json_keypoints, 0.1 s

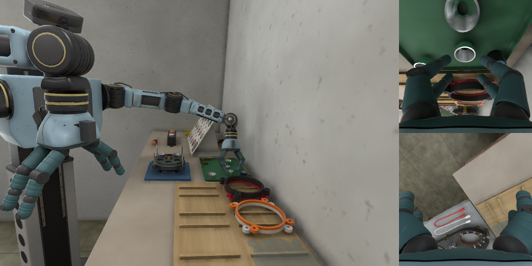R 556 -234 233, 0 0 -100, -7 100 0, 112, tips 19 -85 119, 19 84 120, -19 84 120, -19 -84 120. L 569 468 47, 21 -31 -93, 83 56 0, 45, tips 18 31 131, 19 -31 131, -19 -30 131, -19 30 131. Base. Camera 909 -428 422, -49 84 -23, 86 51 5
{"right": {"points": [556.0, -234.3, 353.1, 561.2, -299.9, 233.0, 551.5, -168.5, 233.2], "thumb": [18.9, -85.3, 119.2], "index": [18.6, 84.4, 119.6], "middle": [-18.6, 83.9, 119.9], "ring": [-18.6, -84.4, 119.6]}, "left": {"points": [543.3, 504.8, 158.3, 595.8, 486.1, 47.1, 541.7, 449.3, 47.0], "thumb": [18.2, 30.8, 131.0], "index": [18.6, -30.9, 131.2], "middle": [-18.6, -30.5, 131.1], "ring": [-18.6, 30.1, 130.6]}, "base": [0.0, 0.0, 0.000]}

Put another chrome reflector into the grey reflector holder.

{"right": {"points": [556.0, -234.4, 353.0, 561.2, -299.9, 232.9, 551.5, -168.5, 233.2], "index": [18.6, 85.6, 118.7], "middle": [-18.6, 85.2, 118.8], "ring": [-18.6, -85.6, 118.7]}, "left": {"points": [543.1, 504.7, 146.4, 593.3, 484.5, 35.2, 544.0, 450.9, 35.1], "thumb": [18.2, 27.9, 131.0], "index": [18.6, -25.6, 130.2], "middle": [-18.6, -25.2, 130.1], "ring": [-18.6, 25.3, 130.1]}, "base": [0.1, 0.0, 0.000]}
